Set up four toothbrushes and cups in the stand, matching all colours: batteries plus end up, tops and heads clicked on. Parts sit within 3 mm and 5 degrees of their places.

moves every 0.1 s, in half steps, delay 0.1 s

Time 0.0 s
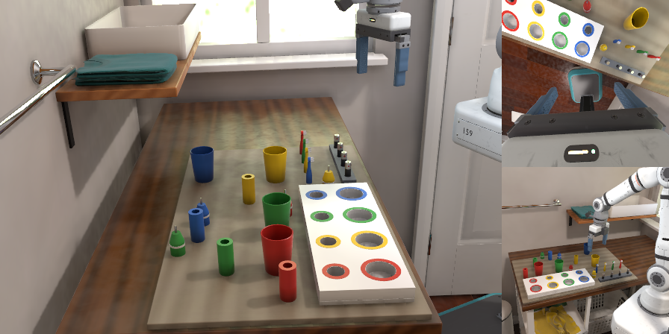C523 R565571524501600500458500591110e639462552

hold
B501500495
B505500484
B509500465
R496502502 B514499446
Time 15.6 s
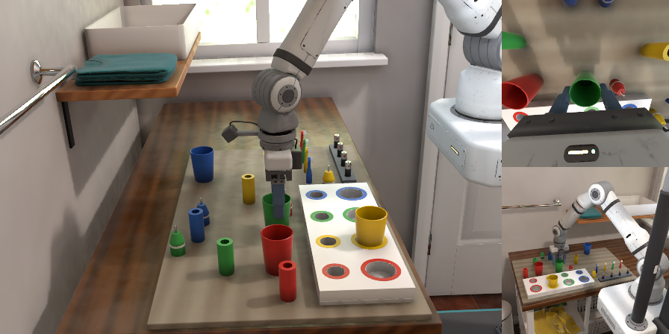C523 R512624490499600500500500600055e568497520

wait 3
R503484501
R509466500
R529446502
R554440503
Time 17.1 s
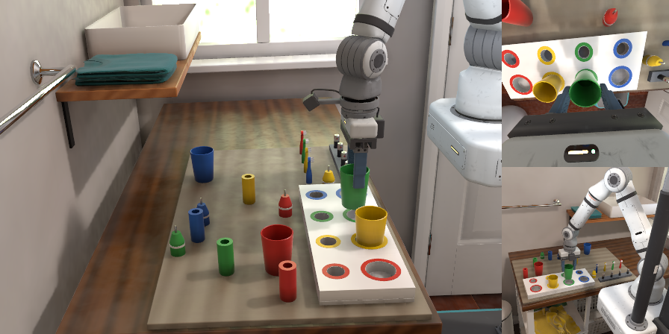C523 R551612492499600500500500600055e593477524

R506514499
R502506499
hold
hold
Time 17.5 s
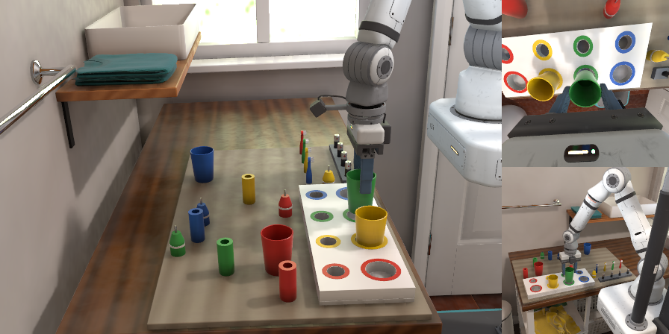C523 R552614492500600500500500600055e592477523

hold
R500510500
R500520500
R500528500
R500528500
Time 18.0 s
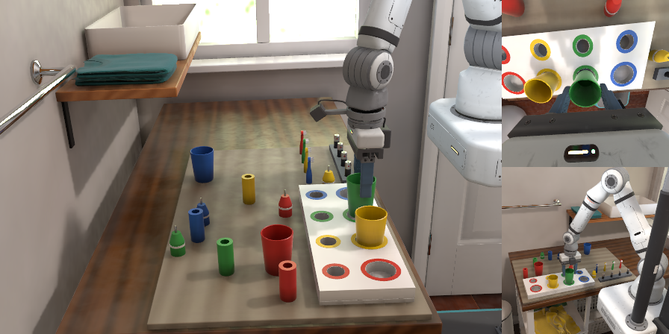C523 R552618492500600500500500600055e590479522

R500528500
R500522500
R500512500
hold
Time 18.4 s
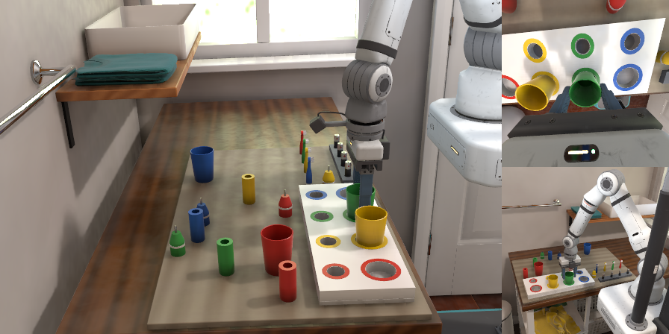C523 R552622492500600500500500600055e587482520

hold
R500502500500500500512
hold
hold
hold
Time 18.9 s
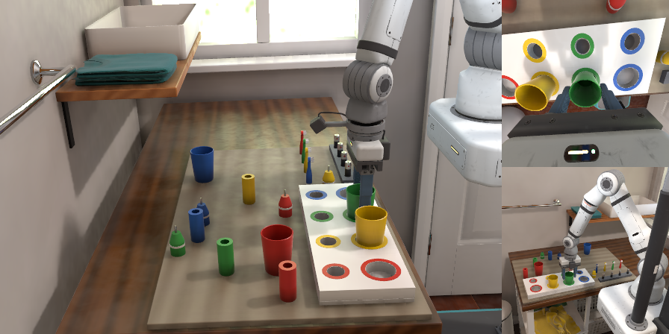C523 R552623492500600500500500600065e587482520

hold
hold
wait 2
R500486500
R500468500
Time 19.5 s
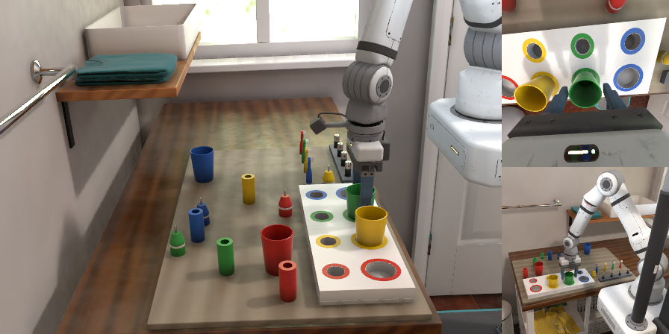C523 R552623492500600500500500600067e587482520

R498442496
R493428494
R484434488
R473454479500500500505
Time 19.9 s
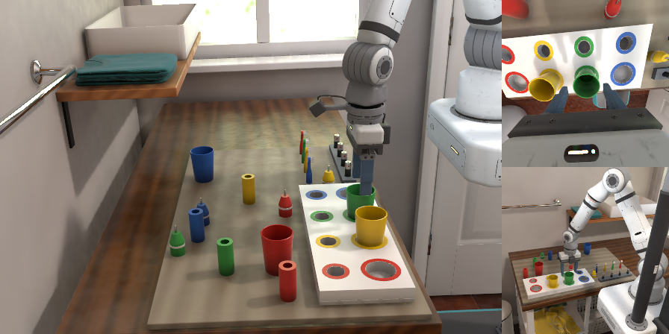C523 R551610491500600500500500600067e595476525

R456480465
R441502452
R428514442
R421516436
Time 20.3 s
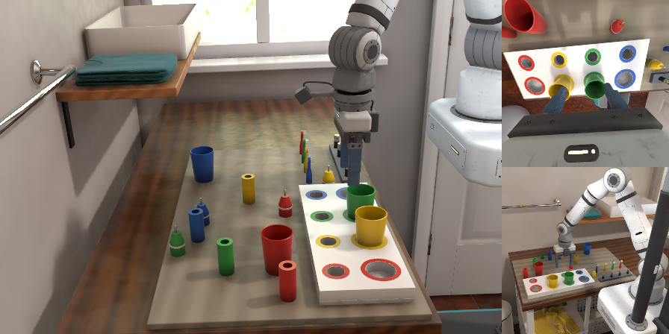C523 R541607483500600500500500600072e589480521

R419516435
R421516435
R421516436
R422516438
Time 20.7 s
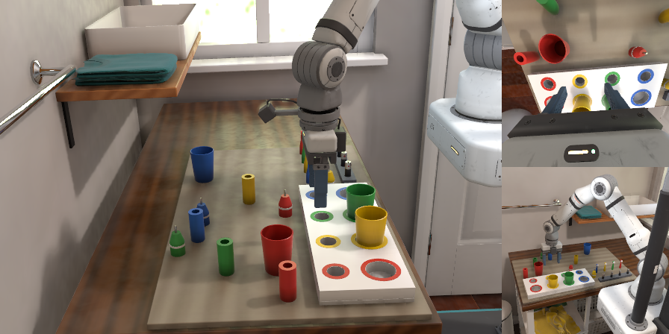C523 R524611469500600500500500600072e579492512

R433516447
R446516456
R466516473
R484516488
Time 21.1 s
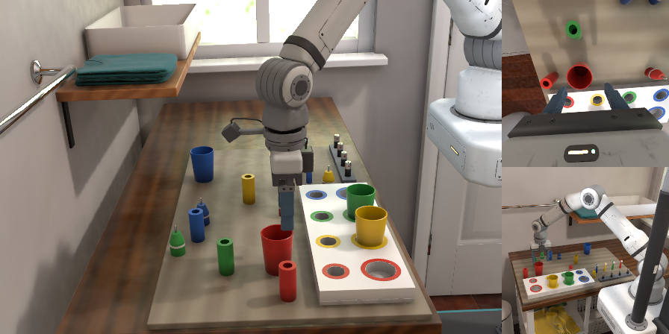C523 R511614459500600500500500600072e571503507

R496510495
hold
hold
hold
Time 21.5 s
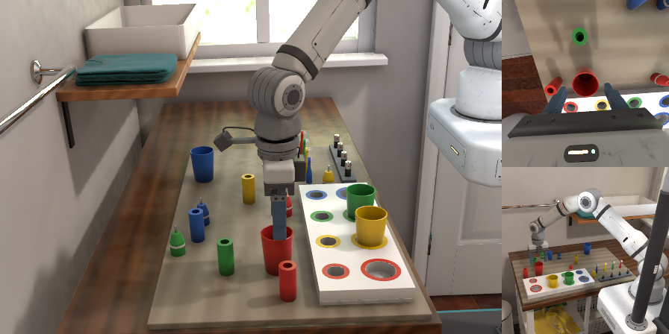C523 R510616458500600500500500600072e571505506

hold
R500508500
R500518500
R500530500
R500536500
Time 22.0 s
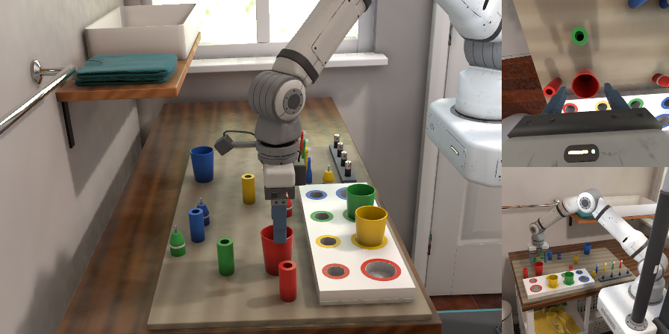C523 R510619458499600500500500600072e570506505

R500532500
R500520500500500500480
R500510500
hold
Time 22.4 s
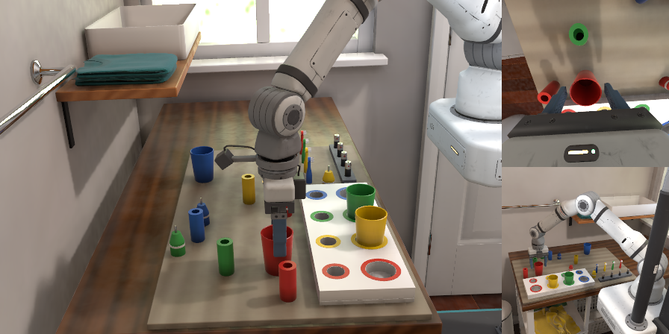C523 R510624458500600500500500600066e569509504

hold
hold
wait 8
R502488499
R506472499
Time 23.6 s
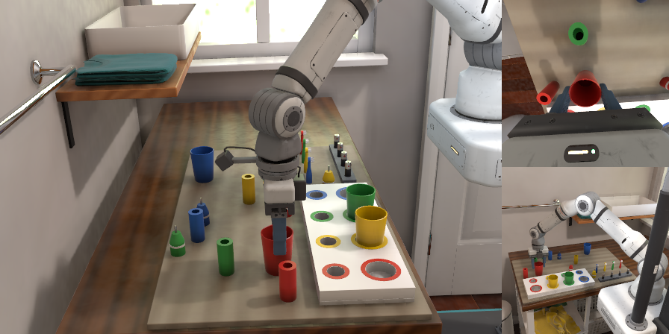C523 R510624458500600500500500600054e569509504

R522454495
R542446486
R566452477
R585464474
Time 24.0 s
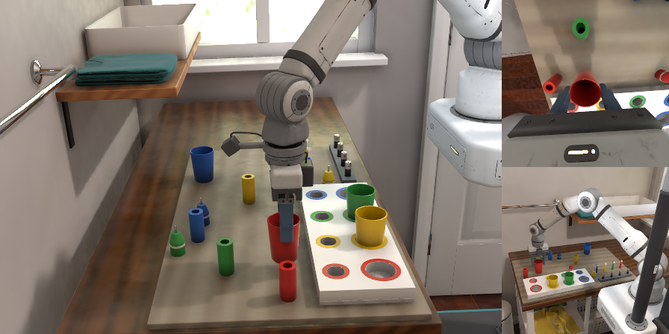C523 R516615456499600500500500600054e575500505

R593478472
R595486469
R595494469
R592498470
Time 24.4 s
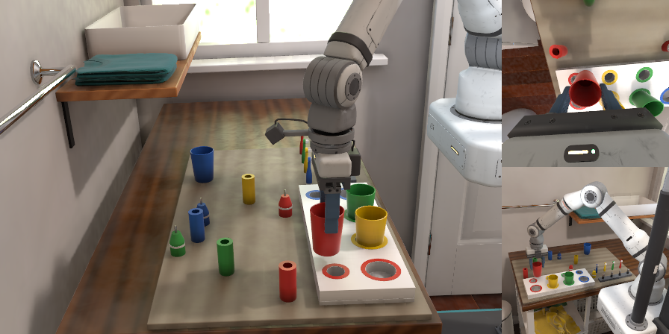C523 R536611450499600500500500600054e587493503

R581506475
R563510479
R538516487
R517518495
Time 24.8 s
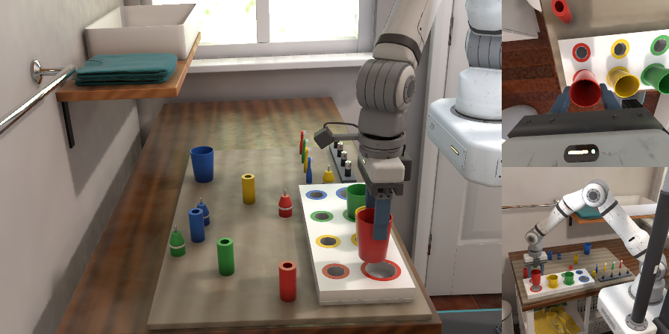C523 R551612445499600500500500600054e593491500

R504512500
hold
hold
hold
hold
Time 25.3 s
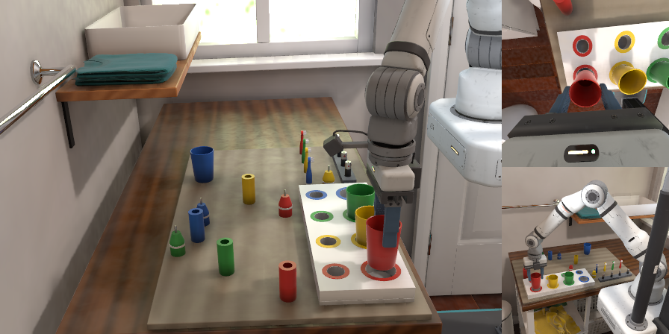C523 R552614445500600500500500600054e593492499

R500510500
R500520500
R499528498
R499528498
R502528499
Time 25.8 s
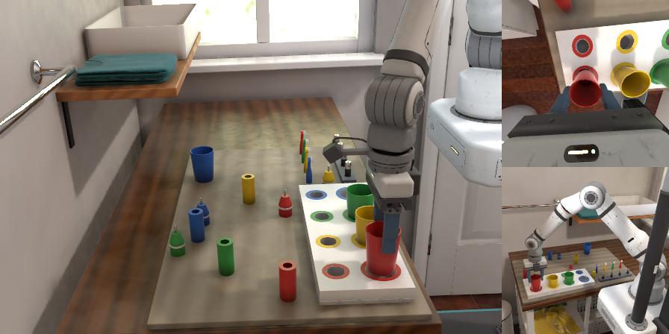C523 R552618444500600500500500600054e592493498

R503522501
R500512500
hold
hold
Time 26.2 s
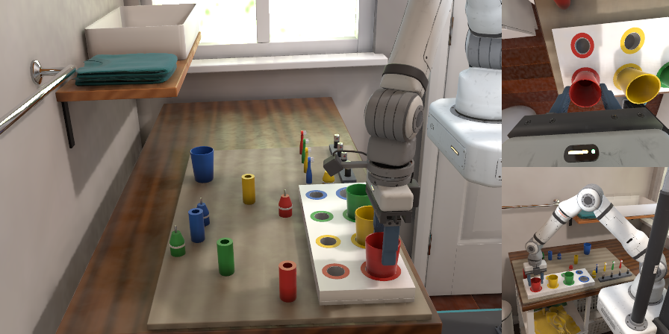C523 R552622444500600500500500600054e590496496

R500502500500500500513
hold
hold
R500500500
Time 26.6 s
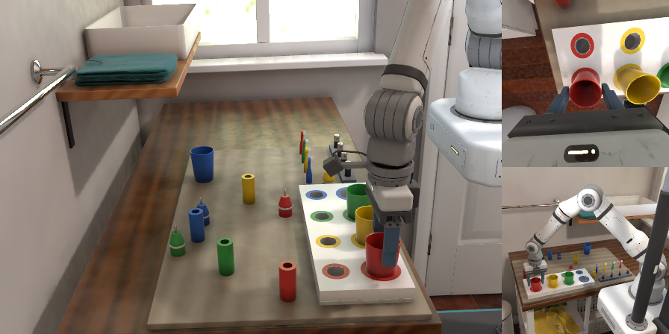C523 R552623444500600500500500600067e590496496

hold
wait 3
R500484500
R498464501
R498436505
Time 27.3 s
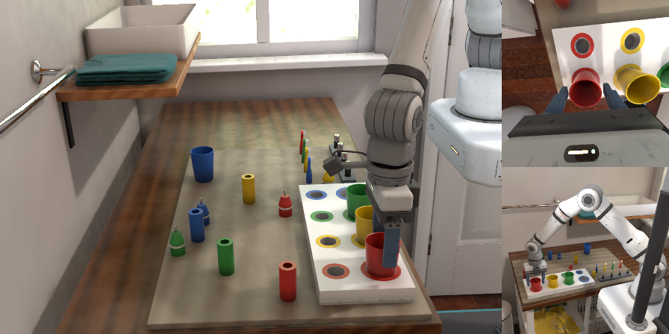C523 R552621444500600500500500600067e591494497

R495418509
R488424518
R478446529501500502505
R463476549502500504500
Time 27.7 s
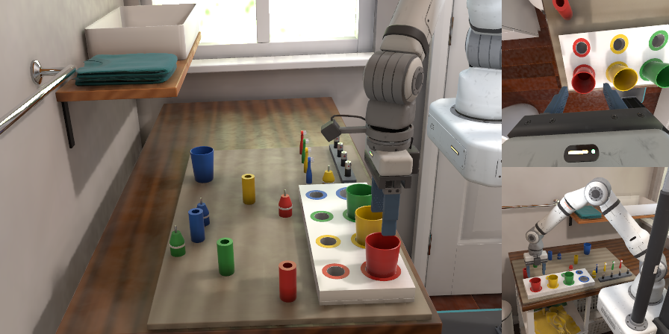C523 R551607446499600500500500600067e594488503

R449496567501500506500
R440506581500500509500
R436506587500500509500
R435506590501500508500
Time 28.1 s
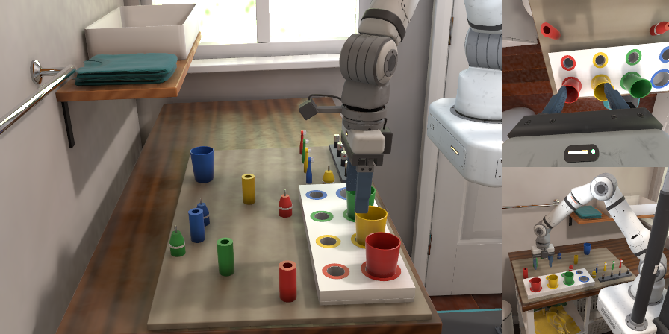C523 R539605461494600500500500600072e590484513

R435506590501500508500
R435508590501500508500
R434508588501500508500
R433508591501500508500
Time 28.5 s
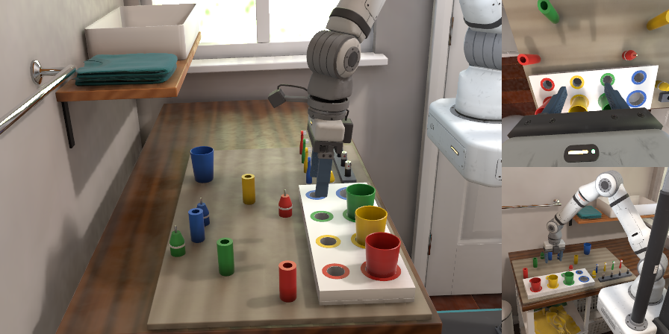C523 R526606480489599500500500600072e585483521

R432506589500500509500
R435506590500500509500
R435506590501500508500
R434506588501500508500
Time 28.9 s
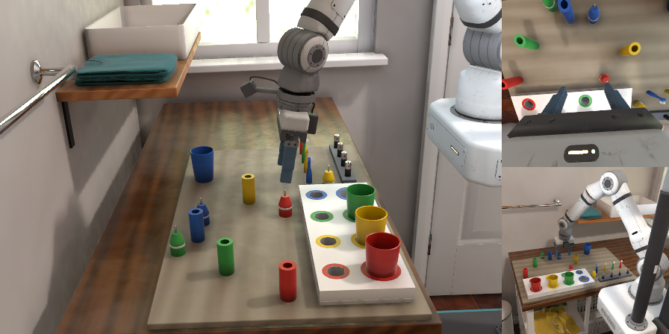C523 R512608499483599499500501600072e579483530

R432506589501500508500
R435506590501500508500
R435506590501500508500
R434506588500500511500
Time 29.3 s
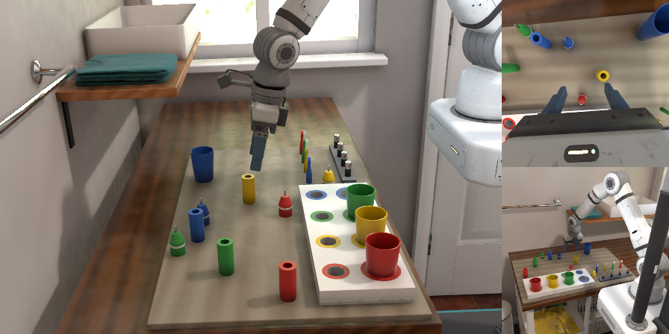C523 R498609517478598500500500600072e572486539

R434506588500500511500
R435506590500500509500
R435506590501500508500
R433506591501500508500
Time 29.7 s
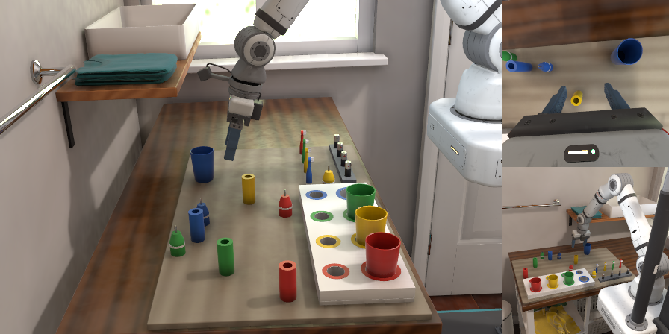C523 R484611536472596499499500600072e566490548

R435506586501502508500
R444508577501502508500
R453510562501500506500
R471512539500500504500
